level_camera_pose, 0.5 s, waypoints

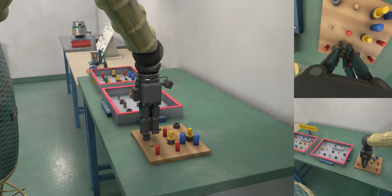R -1 377 858, 0 100 0, 29 0 -96, 11. Camera 428, -1 31 95, 100 2 0
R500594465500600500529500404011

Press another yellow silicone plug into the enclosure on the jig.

R499581477500600500529501404008
